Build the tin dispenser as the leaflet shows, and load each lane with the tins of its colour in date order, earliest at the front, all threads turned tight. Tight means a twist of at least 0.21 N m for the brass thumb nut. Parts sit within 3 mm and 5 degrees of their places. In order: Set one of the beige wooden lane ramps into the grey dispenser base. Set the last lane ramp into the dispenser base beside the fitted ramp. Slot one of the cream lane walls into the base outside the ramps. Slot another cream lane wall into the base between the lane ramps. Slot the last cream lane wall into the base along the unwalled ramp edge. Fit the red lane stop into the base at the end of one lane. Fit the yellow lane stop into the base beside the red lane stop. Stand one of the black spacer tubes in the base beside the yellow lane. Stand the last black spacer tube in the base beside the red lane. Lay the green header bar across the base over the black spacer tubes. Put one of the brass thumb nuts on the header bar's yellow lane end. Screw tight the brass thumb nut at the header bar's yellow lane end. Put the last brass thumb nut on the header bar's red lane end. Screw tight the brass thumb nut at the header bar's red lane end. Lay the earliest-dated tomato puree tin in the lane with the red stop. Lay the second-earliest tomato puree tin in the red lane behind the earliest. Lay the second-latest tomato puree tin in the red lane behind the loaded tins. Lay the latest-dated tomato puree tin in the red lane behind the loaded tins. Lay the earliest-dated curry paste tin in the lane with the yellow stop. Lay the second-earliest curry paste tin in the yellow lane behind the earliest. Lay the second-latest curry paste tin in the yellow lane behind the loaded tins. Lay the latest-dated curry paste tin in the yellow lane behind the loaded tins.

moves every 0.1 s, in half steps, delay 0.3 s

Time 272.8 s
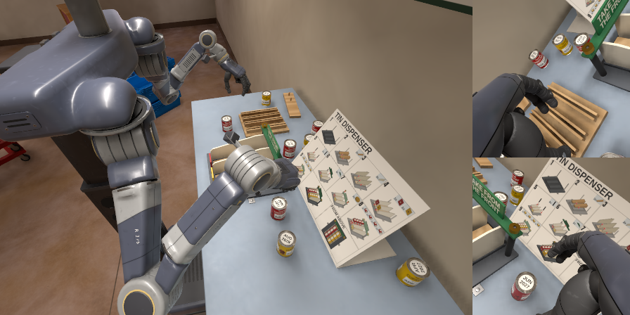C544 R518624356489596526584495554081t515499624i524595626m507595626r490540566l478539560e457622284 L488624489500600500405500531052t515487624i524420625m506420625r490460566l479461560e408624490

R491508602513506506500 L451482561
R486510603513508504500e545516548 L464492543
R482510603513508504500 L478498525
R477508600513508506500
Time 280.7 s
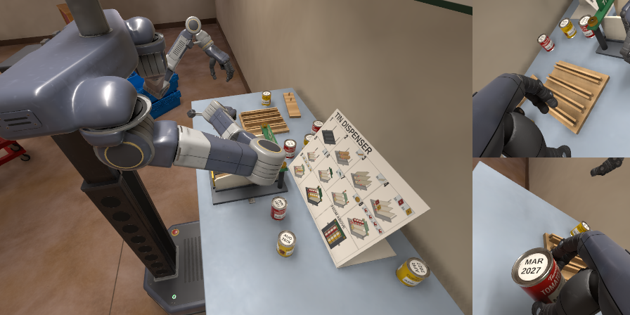C544 R478650452507597523508476597047t515515624i523577626m507577625r490542556l478541551e512597347 L474619508500600500405500533052t515487624i524420625m506420625r490460566l479461560e400619492

R497486469501466484500
R499486469500466486500e514424490
R499488471500466486500e511416498
R499486471502466486500e504412499 Le502498502
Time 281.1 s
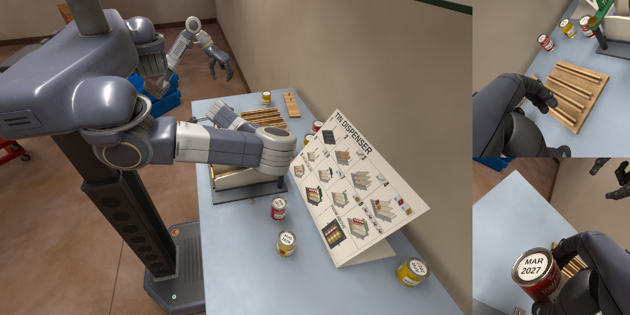C544 R479647446514596525480478595047t515515624i523577626m507577625r490542556l478541551e516584343 L474619508500600500405500533052t515487624i524420625m506420625r490460566l479461560e400619492

R499486471504466489500e500408502
R499488471504464489500
R497488471504464489500
R499488471504464489500
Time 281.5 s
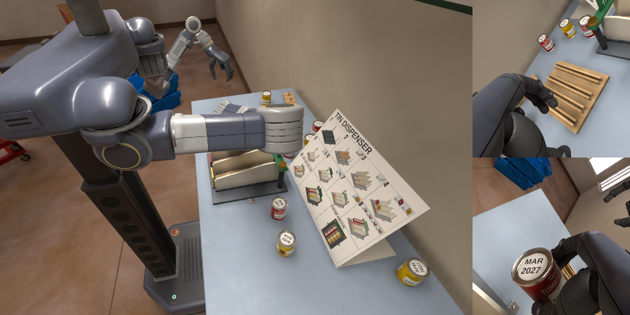C544 R479644440517594531453480586047t516515624i523577626m507577625r490542556l478541551e517565342 L474619508500600500405500533052t515487624i524420625m506420625r490460566l479461560e400619492

R499490471504464490500
R498490473504464490500
R498488473506464491500e482458513
R500490474506464491500e490476500
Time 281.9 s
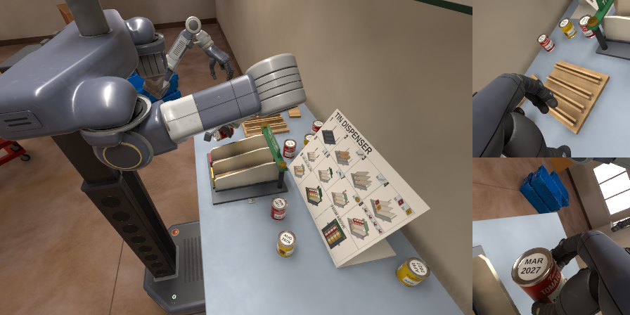C544 R479642435515591538429483569047t516515624i523577626m507577625r490542556l478541551e513546346 L474619508500600500405500533052t515487624i524420625m506420625r490460566l479461560e400619492

R500492474504464490500e495486495
R498494473504466489500e500496490
R500494476506466489500e502502488
R500496478506464491500e506510487
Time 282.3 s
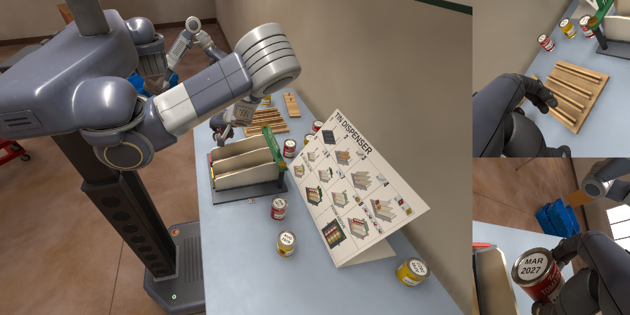C544 R479640430510589545412486545047t516515624i523577626m507577625r490542556l478541551e510539347 L474619508500600500405500533052t515487624i524420625m506420625r490460566l479461560e400619492

R500498478504464490500e507512485
R501502480504464490500e508518489
R499504482506464491500e510524490
R500510486506466489500e511530494
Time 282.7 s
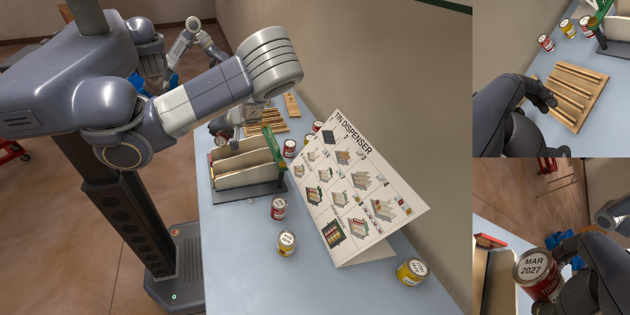C544 R479639425504586551402493519047t516515624i523577626m507577625r490542556l478541551e511541343 L474619508500600500405500533052t515487624i524420625m506420625r490460566l479461560e400619492

R501518492506466489500t500522496i500489498m499490498r500501499l500501500e512536502
R499524496503472492500e510536512
R498530498503480494500
R498524498501488496500
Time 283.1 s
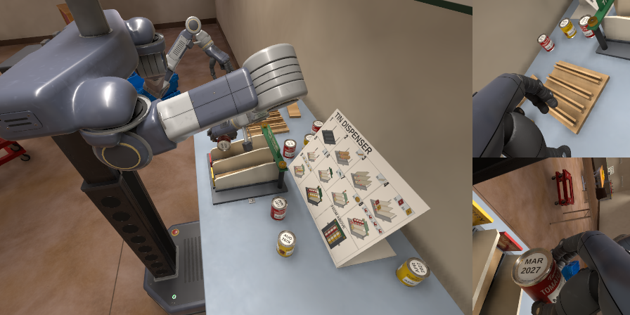C544 R480642422496584555400500492047t516515624i524577626m507577625r490542556l478541551e514548342 L474619508500600500405500533052t515487624i524420625m506420625r490460566l479461560e400619492

R498510498
hold
hold
R499498496
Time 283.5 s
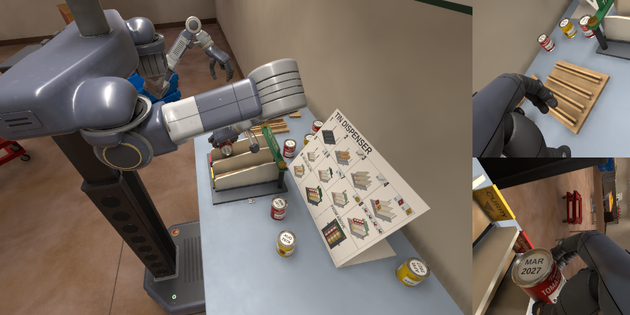C544 R480647423492583555402503482047t515515624i524577626m506577625r490543556l478542551e515552345 L474619508500600500405500533052t515487624i524420625m506420625r490460566l479461560e400619492

hold
hold
R496500497
hold
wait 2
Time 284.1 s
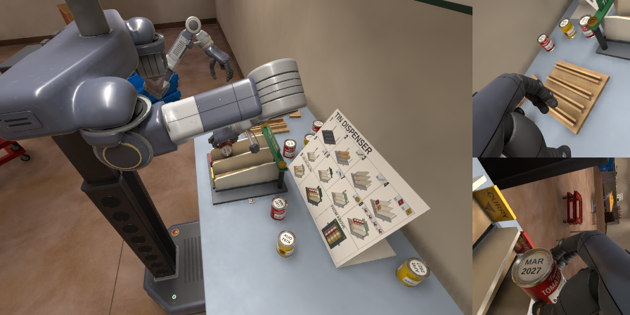C544 R480647422493583555402503482047t515515624i524577626m506577625r490543556l478542551e515552345 L474619508500600500405500533052t515487624i524420625m506420625r490460566l479461560e400619492

R499508496500500498500
R499520496
R498530498500502498500
R498536498
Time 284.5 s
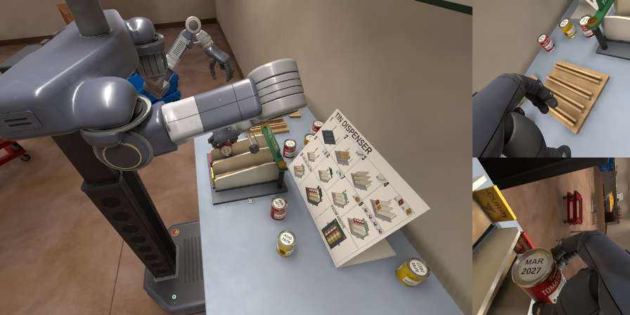C544 R479648422493583555402504482047t515515624i524577626m506577625r490543556l478542551e515552345 L474619508500600500405500533052t515487624i524420625m506420625r490460566l479461560e400619492

R498542498
R498546498
R498540498
R498532498t502522496
